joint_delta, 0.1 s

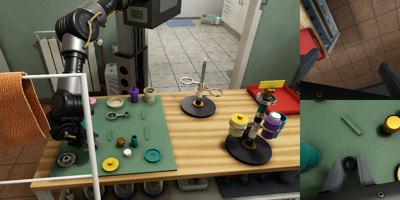R joints 52 83 -118 51 -47 61 151, 164 -708 45, -3 53 -85, 100 7 0, 24. L joints 129 25 -127 91 -71 35 150, 563 263 393, 0 0 -100, 0 100 0, 110. Torso joints 814. Base. Camera 636 -1102 647, -40 71 -58, 87 49 0

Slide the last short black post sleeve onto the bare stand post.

R616542523582357408460476 L500500500499500500500500 B500500500
